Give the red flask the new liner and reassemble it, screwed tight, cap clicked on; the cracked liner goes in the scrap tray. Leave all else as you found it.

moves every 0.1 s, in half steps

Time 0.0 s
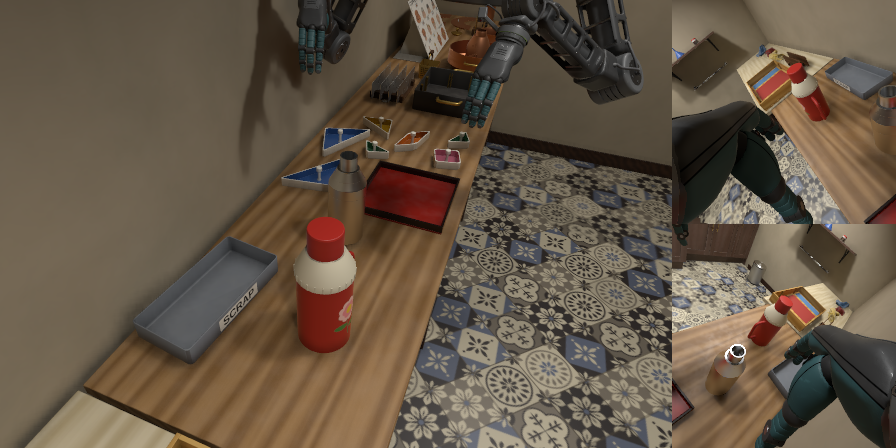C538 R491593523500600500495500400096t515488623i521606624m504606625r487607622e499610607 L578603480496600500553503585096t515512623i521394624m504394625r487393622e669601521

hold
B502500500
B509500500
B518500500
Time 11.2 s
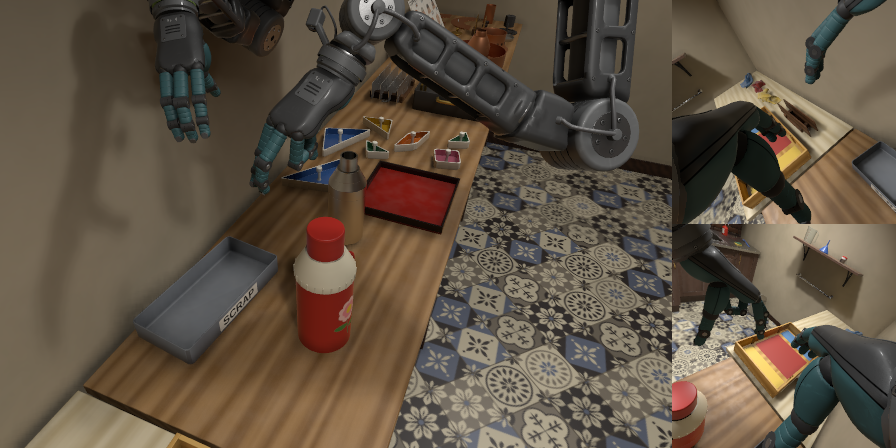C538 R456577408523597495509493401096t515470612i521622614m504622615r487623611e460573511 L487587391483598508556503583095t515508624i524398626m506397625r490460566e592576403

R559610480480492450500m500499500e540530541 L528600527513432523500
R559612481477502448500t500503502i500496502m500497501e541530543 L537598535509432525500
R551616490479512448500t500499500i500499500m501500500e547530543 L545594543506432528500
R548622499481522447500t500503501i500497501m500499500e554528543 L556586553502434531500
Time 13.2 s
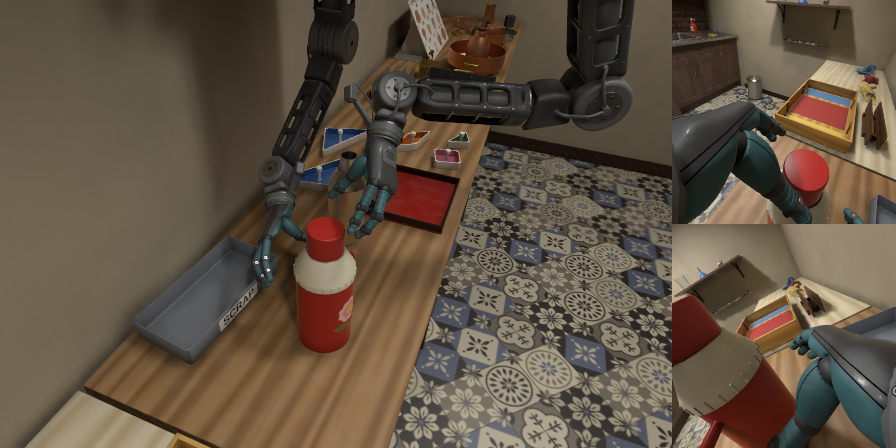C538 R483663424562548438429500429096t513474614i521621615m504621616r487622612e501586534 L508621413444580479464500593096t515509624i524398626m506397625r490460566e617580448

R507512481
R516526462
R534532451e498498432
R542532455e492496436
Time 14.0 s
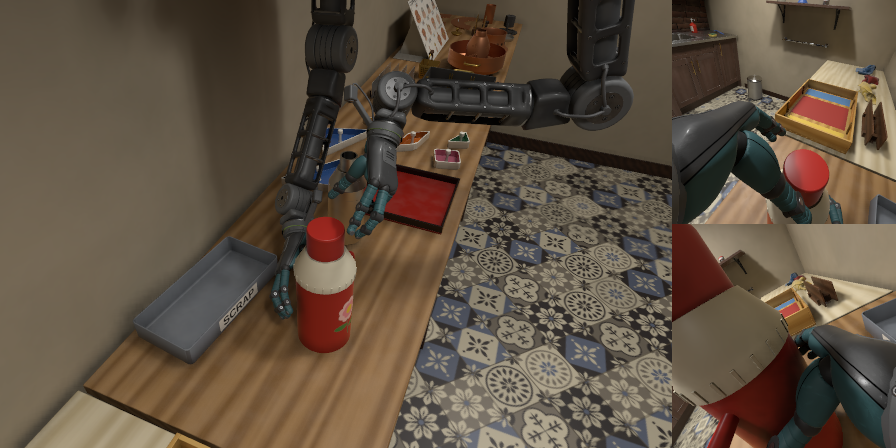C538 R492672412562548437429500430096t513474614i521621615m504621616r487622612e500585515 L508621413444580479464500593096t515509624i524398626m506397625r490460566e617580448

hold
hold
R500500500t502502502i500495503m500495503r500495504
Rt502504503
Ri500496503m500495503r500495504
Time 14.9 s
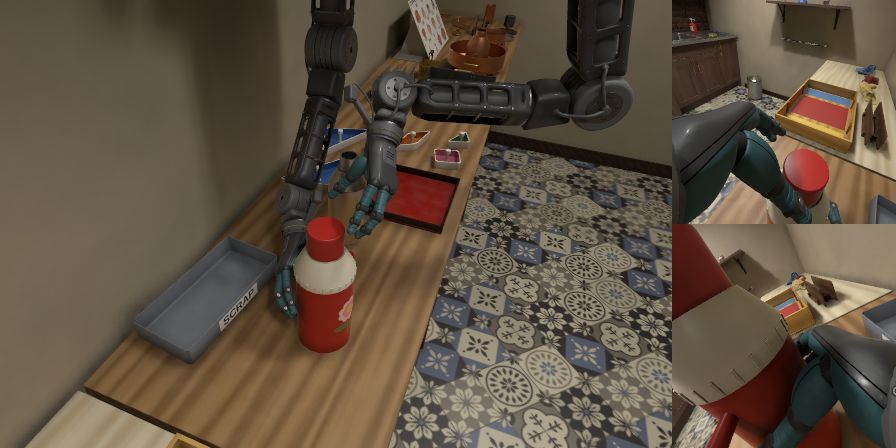C538 R492672412562548438429500430096t515479618i521614620m504613622r488612619e500585515 L508621413444580479465500593096t515509624i524398626m506397625r490460566e617580448

Rt500503502i500493504m500495503
Rt500503502i500494503m500495503r500496502
Rt500506503i500494503m500495502r500495501
Rt500501500i500495502m500495501
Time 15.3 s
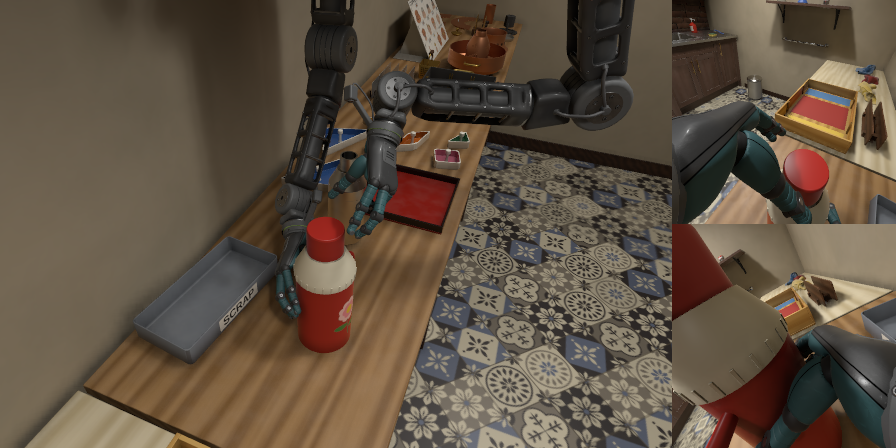C538 R492672412562548438429500430096t515481620i521607624m504607625r488606622e500585515 L508621413444580479465500593096t515509624i524398626m506397625r490460566e617580448

Ri500501500m500495500r500495500
Rm500495500r500495500
Rm500495500r500495500
Rm500495500r500495500
Rt500510503i500494502m500498500r500499500
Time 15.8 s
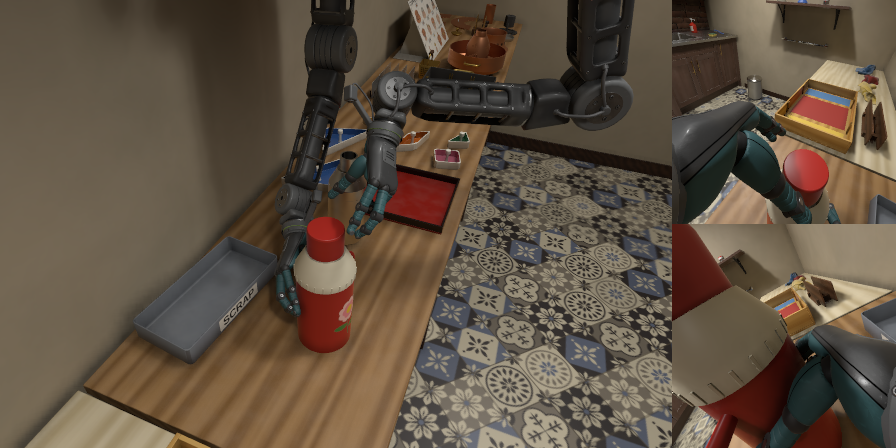C538 R492672412562548437429500430096t515481619i521607624m504601625r488598622e500585515 L508620413444580479465500593096t515509624i524398626m506397625r490460566e617580448

Rt501529506i500482505m500492501
Rt502548504i499472505m500486500r500497501
Rt502553501i499468505m500483500r500493501
Rt501555500i499468504m500481499r500493501
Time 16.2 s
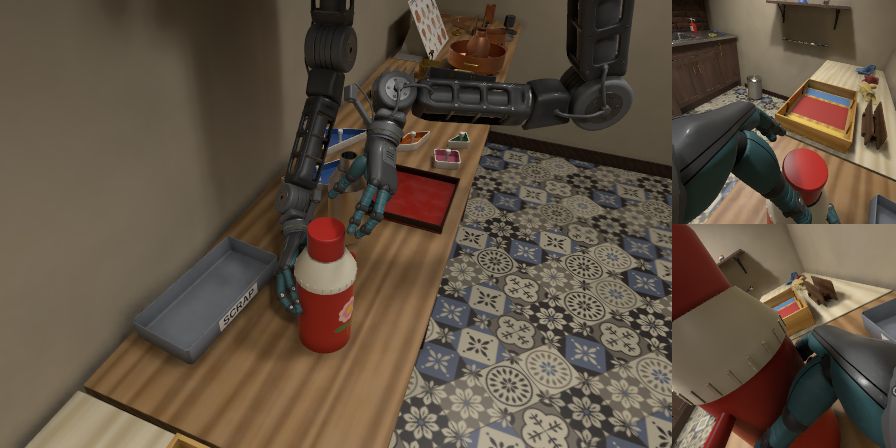C538 R492672412562548438429500429096t515485621i520603625m504600625r487597622e500585515 L508621413444580479465500593096t515509624i524398626m506397625r490460566e617580448

R501500498500500500500t501554500
hold
hold
L493516490t500495500i500503500m500505500
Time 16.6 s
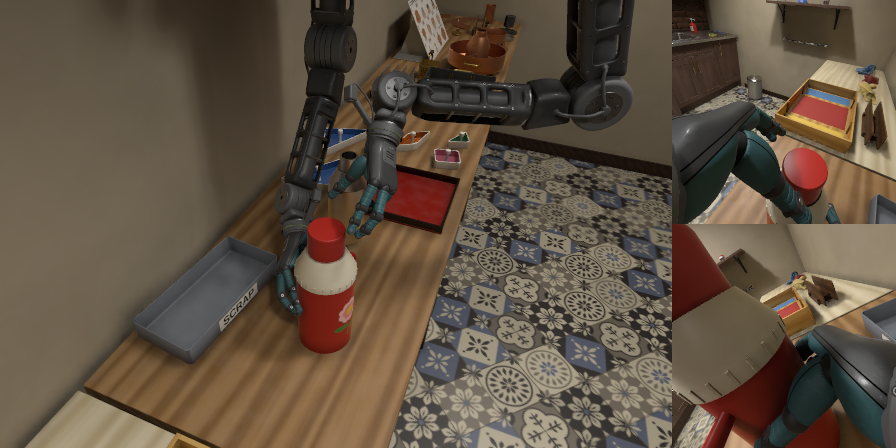C538 R492672412562548438429500429096t516485622i520603625m504600625r487597622e500585515 L508621413444580479465500594096t515509624i524398626m506397625r490460566e617580448

L484532481
L478540479i500503499m500505500
Rt499553500i500469504m500480500r501493500 L475542486i500503500m500505500
L474536489i500504500m500505500e470512490
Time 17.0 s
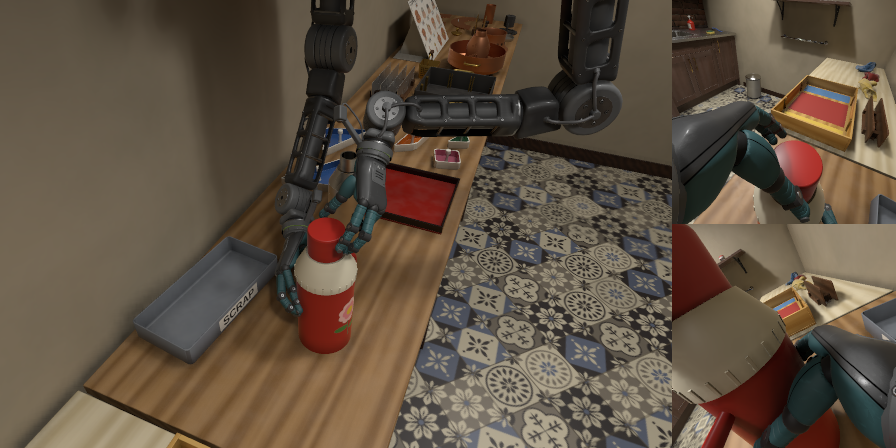C538 R492672412562548438429500429096t516485622i520603625m504600625r488597622e500585515 L504629410444580479464500593084t515503626i524403626m506405625r490460566e612582447

L479528491i500505500m500505500e476510490
L488516495t500506499m501505500
Rt499553500r500492501 Li500504500m501505500
Li500505500m500505500
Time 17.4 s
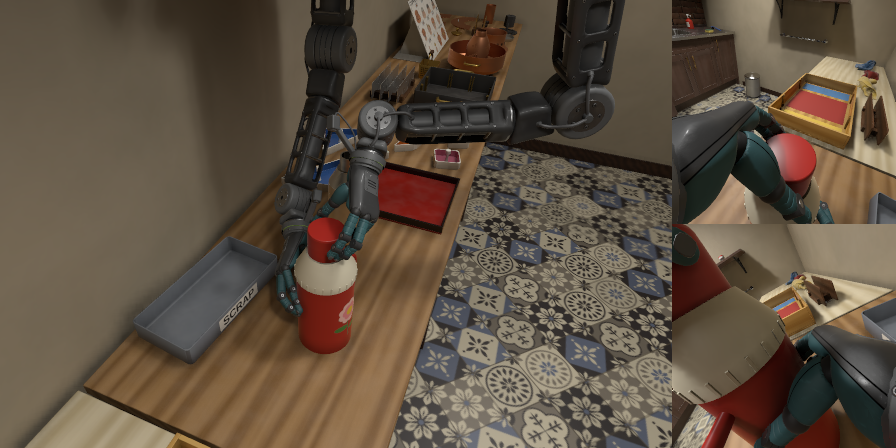C538 R492672412562548438429500429096t516485622i521603625m504600625r487597622e500585515 L501632409444580479465500593083t515508624i524409625m507411625r490460566e609583445

Li500505500m500505500
Li500504500m500505500
Li500505500m500505500
Rt498552500 Li500505500m500499500
Li500505500m500499500
Lt500488503i500505500m500506499r500500499
Lt501469503i499513499m499515497r500499498
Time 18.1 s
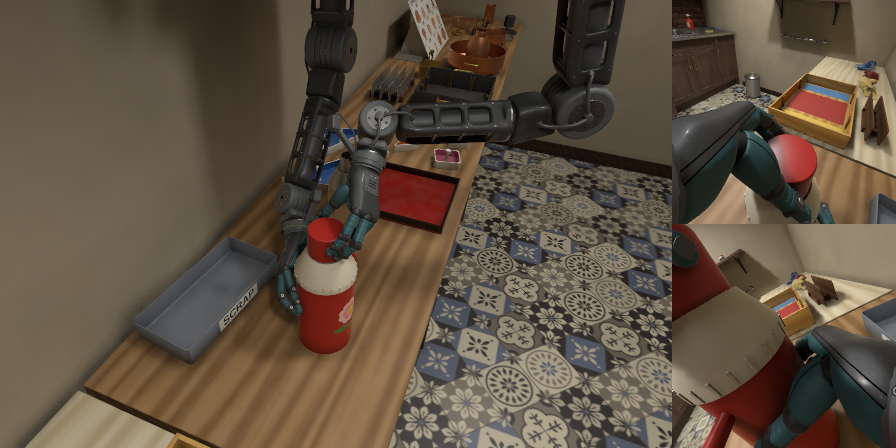C538 R492672412562548438429500429096t515485622i521603625m504600625r487597622e500585515 L501632409444580479464500593071t515502626i524416626m506416625r490460565e609583445

Lt502451498i498522496m499523494r500500497
Lt502452494i498524496m499524494r500500497
Lt503457491i498527494m500527492r500500497
Rt497551500m501479499r501492501 L501498502r500500497
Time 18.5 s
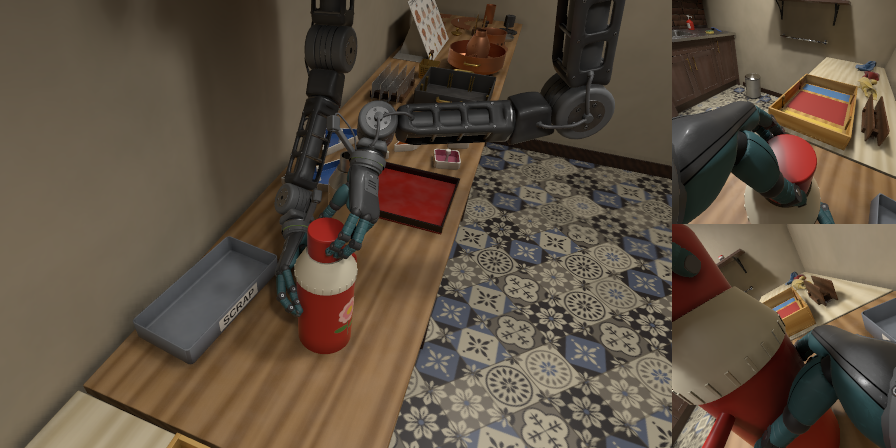C538 R492672412562548438429500429096t515485622i521603625m504600625r487597622e500585516 L501632409444580478464500593059t516491627i524418625m506417625r490460561e609583445

L501490502t502458492r500500497
L499478502r500499497
L498464501
L501462502
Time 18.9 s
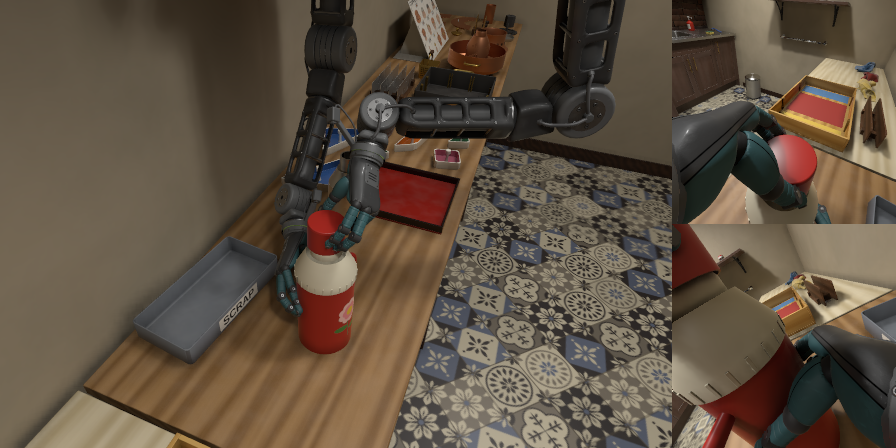C538 R492672412562548438429500430096t515485622i521603625m505600625r488597622e500585516 L501627409444580479464500593059t516493626i524420625m507419625r490459558e609583446

L500452500i497525495m499525492r500499498
L500448500
L500464500
L502486499e500500494
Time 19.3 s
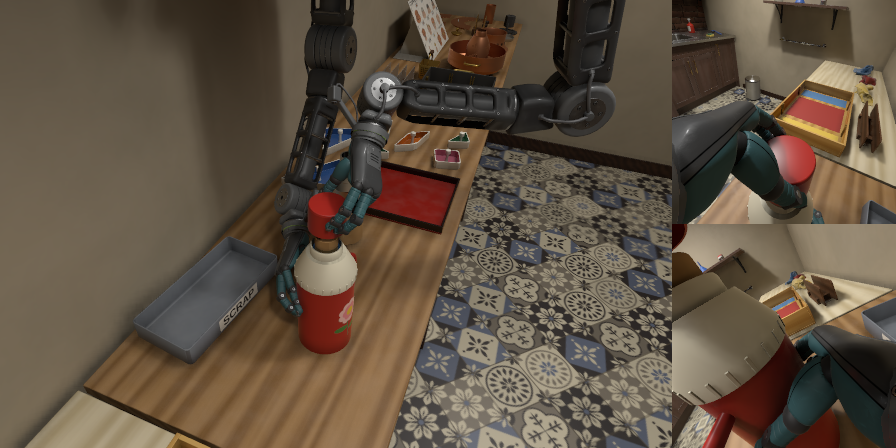C538 R492672412562548438429501429096t515485622i521603625m505600625r488597622e500585515 L501619409444580479464500593059t516493626i524420625m506419625r490458556e610583447

hold
Rt497550501i500470504m500479500
L501500502500502500500
L511494509498514501500t501458493i498523496m499523493r500499499
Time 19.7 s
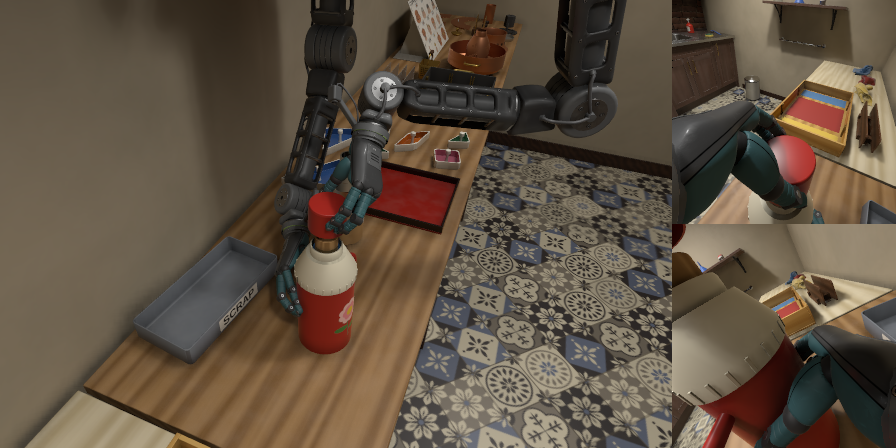C538 R492672412562548438429501430096t515485622i521603625m504600626r488597622e500585515 L502619409444580480466500594059t516493626i524420625m506419625r490458556e610583446

L527490522498530499500
L547496535498550499500t501460494i498522496m500523494
L558506546499566498500e615438414
L566520552499574498500e611420392
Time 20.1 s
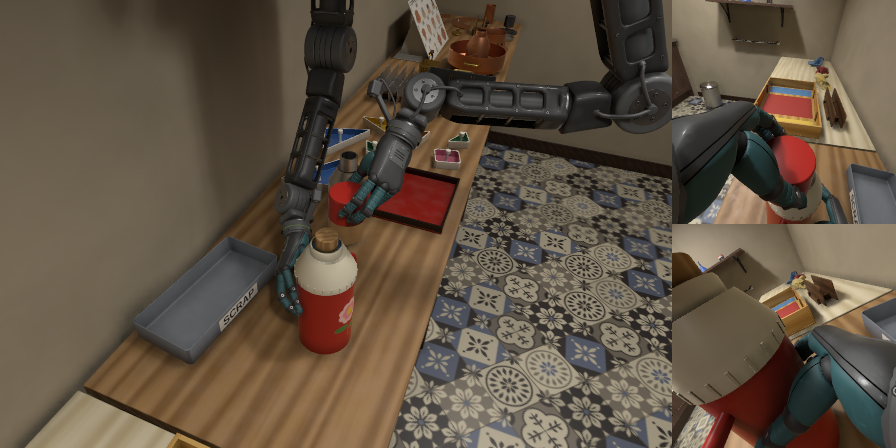C538 R492672412562548438429501429096t515485622i521603625m504600626r488597622e500585515 L511619418441581501504501600059t516493626i524420625m506419625r490457555e628575435

L565532555499578498500e591412386
Rt497549501i499470504 L566550557499578498500e563416391
L563568555499578498500t501461494i497521496m499522494
L556586551499572498500
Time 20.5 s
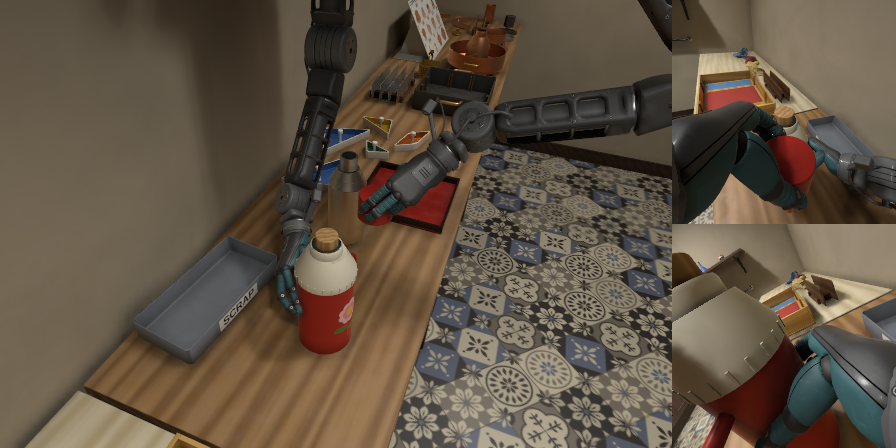C538 R492672412562548438429500429096t515486622i521603625m504601626r488597622e500585516 L525630431452581532557502582059t515494626i524420625m506419625r490457555e642558413

L549598542499564498500
L539608535499552498500
L533614528501542498500
L523618525501534498500t500461494
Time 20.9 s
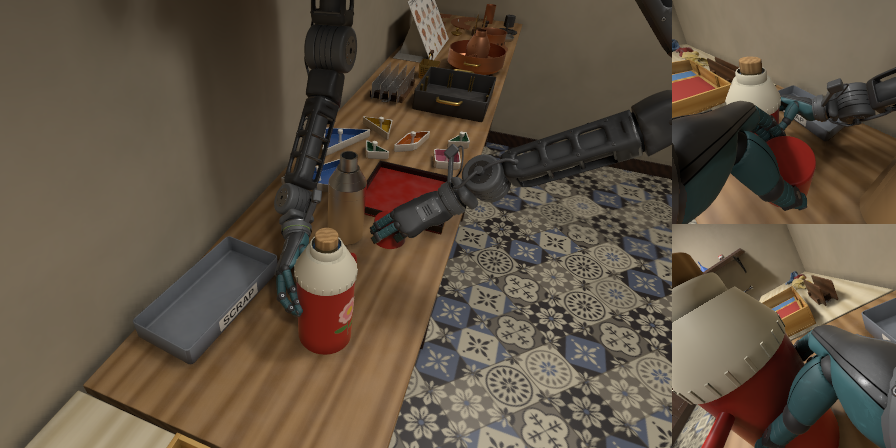C538 R492672412562548438429500429096t515486622i521603625m504601626r488597622e500585516 L533653439467582547582500557059t515494626i523420625m505419625r490457555e639559410

L517620518499526498500
L510620512500518500500
Rt497547501 L507618509500512500500e451562599
L504606505e443556593
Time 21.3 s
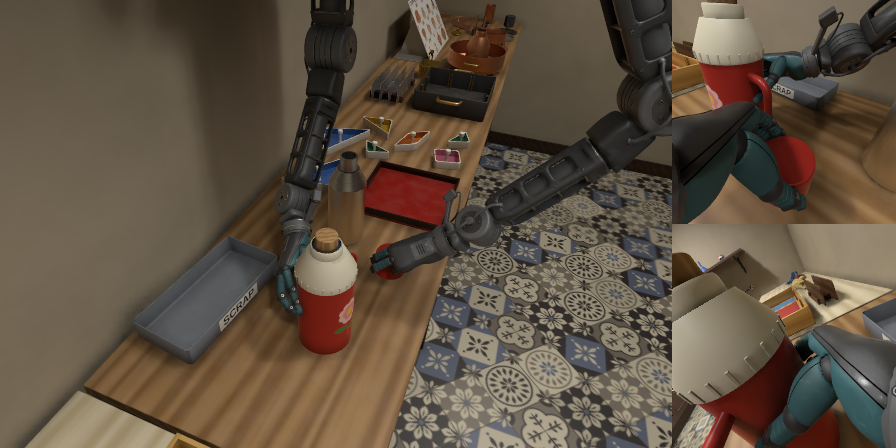C538 R492672412562548438429500429096t515486622i521603625m504601626r488597622e500585515 L536678442473582551589501546059t514494626i523420625m505419625r490457555e631571426

L503590503499502498500e439546573
L502568499
L502546499
L501522498
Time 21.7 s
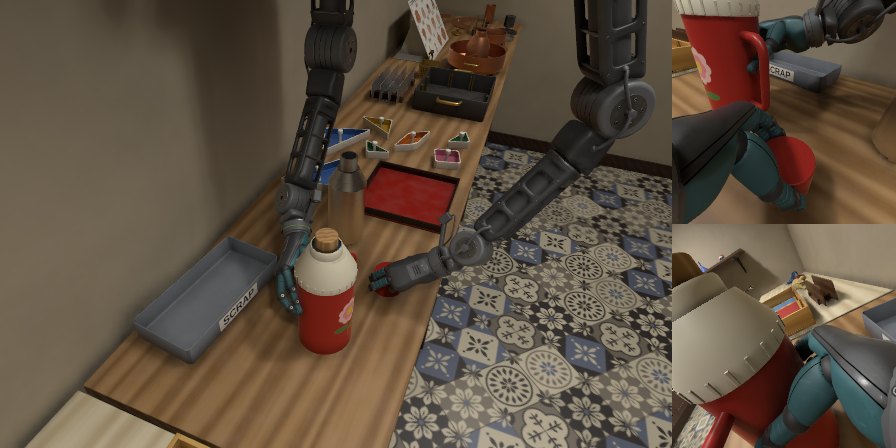C538 R492672412562548438429500429096t515486622i521604625m504601626r488597622e500585515 L536691442473582551589500546059t514494626i523421625m505420625r490457555e620579438

L502508499
L502504499
hold
L500500500500500500500
hold
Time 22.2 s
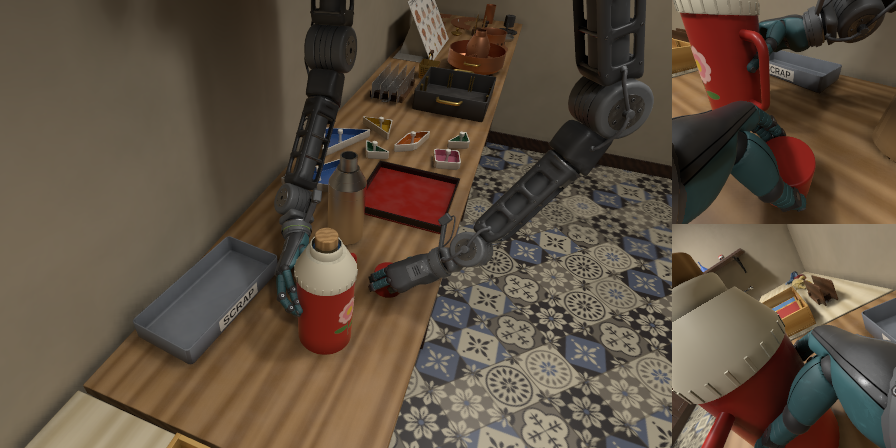C538 R492672412562548438429500429096t515486622i521604625m504601626r488597622e500585515 L536691442473582551589501546059t514494626i523421625m505420625r490457555e619579438

hold
hold
L500500500500500500500
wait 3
Lt502462495i499518496m501519494
L502502499499496498500t501481500i499509499m501510498
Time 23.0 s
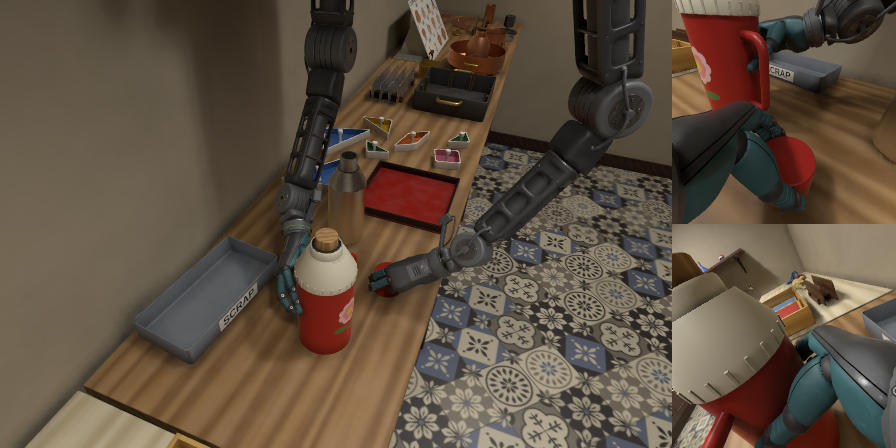C538 R492672412562548438429500429096t515486622i521603625m504601626r488597622e500585515 L536691442473582551589501546059t514495626i524421625m506420625r490457555e619579438

L502504499499494498500t500501500i499500500m499500500
Lt500502500i499498500m499498500
L504500499499498498500t499504500i499496500m499496500
L510480485t500507499i500487500m500487500r500501503
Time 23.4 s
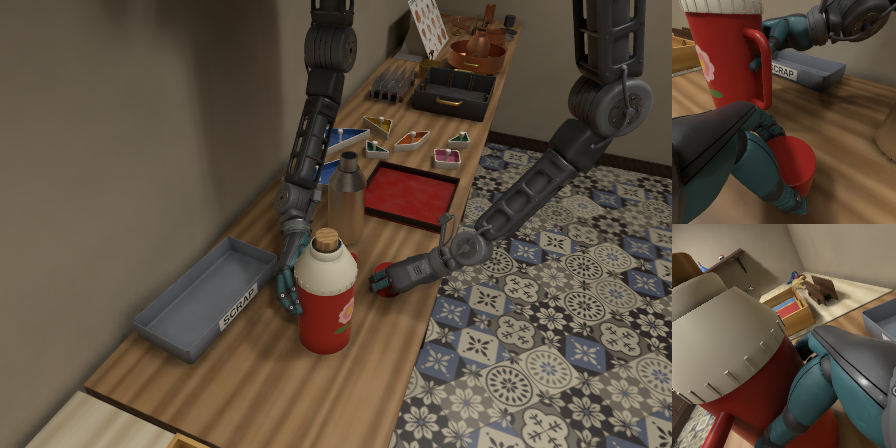C538 R492672412562548438429500429096t515486622i521604625m504601626r488597622e500585515 L537691442472582550587500549068t514499626i523417625m505416625r490457555e619579439

L517454470t500510498i500484500m501486500r500501505
L525426454t501506499i501490500m501491500r500501505
L527408447498498499500t501501500i500498500m501498500r500501505
Rt496546501m500477500 L519396441495492497500t500495500i500501500r500501505
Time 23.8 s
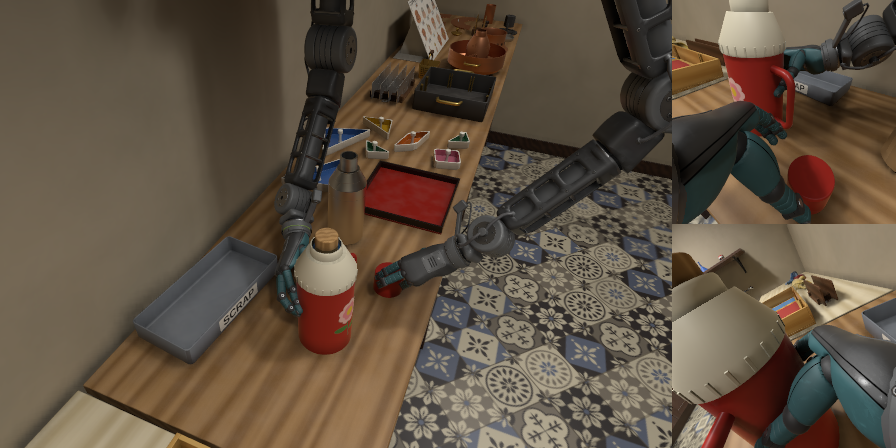C538 R492672412562548438429500429096t515486622i521604625m504601626r488597622e500585515 L541674432473583548587500550086t515505625i523405625m506405625r490459562e632570426

L507390442493488498500t500495500i500501500r500501505
L491386444490484494500r500501503
L477386448487478491500
L461390451484470488500
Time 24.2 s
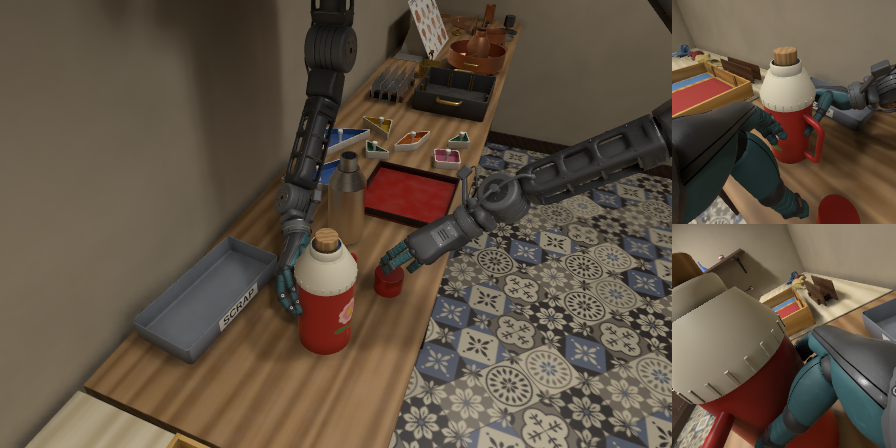C538 R492672412562548438429500429096t515486622i521603625m504601626r488597622e500585515 L538651420471588537579500561081t515501625i523405625m506405625r490460566e639553401

L448396461483466484500
L430402465480462481500
L419408471479458477500
L406416476480454472500e419590521
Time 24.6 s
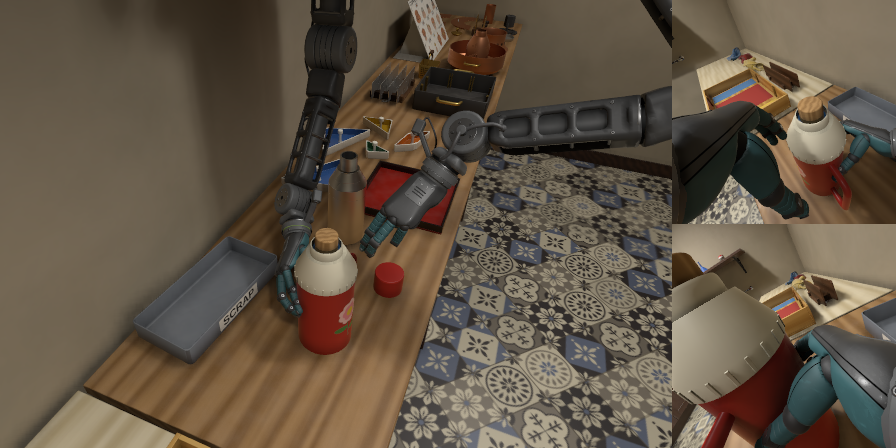C538 R492672412562548438429500429096t515486622i521603625m504601626r488597622e500585515 L524631412477596516558500581081t515501625i523405625m506405625r490460566e633554395

L399426480481452470500e382612537
L399442487483456469500
L408460490486460473500
L428482493492470477500
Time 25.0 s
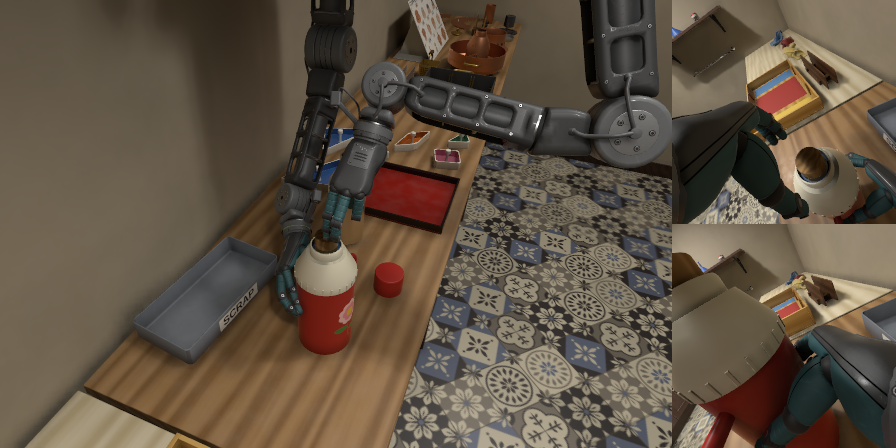C538 R492672412562548438429500429096t515486622i521603625m504601626r488597622e500585515 L505620409495600502531500595081t515501625i523405625m506405625r490460566e606575403

L451500497496478485500
L477506498
L492504500498496499500
hold
